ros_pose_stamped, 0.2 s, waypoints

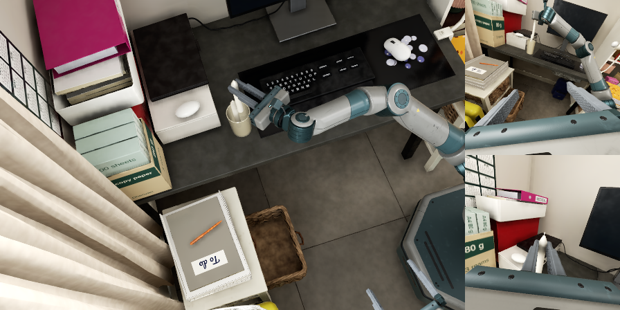R 789 -599 897, 52 -84 -14, -85 -53 0, 19. L 553 66 779, 9 -91 -42, -89 -26 37, 128. Camera 854 161 2130, 1 -40 -91, -95 28 -13
right_pose: {position: {x: 0.7886, y: -0.5994, z: 0.8973}, orientation: {x: 0.660, y: -0.369, z: 0.572, w: 0.318}}
right_gripper: {position: 0.0194}
left_pose: {position: {x: 0.5529, y: 0.0664, z: 0.7791}, orientation: {x: 0.728, y: -0.422, z: 0.316, w: 0.439}}
left_gripper: {position: 0.1280}

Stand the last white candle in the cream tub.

right_pose: {position: {x: 0.7906, y: -0.6003, z: 0.8637}, orientation: {x: 0.660, y: -0.369, z: 0.572, w: 0.318}}
right_gripper: {position: 0.0000}
left_pose: {position: {x: 0.5529, y: 0.0662, z: 0.7791}, orientation: {x: 0.727, y: -0.422, z: 0.316, w: 0.438}}
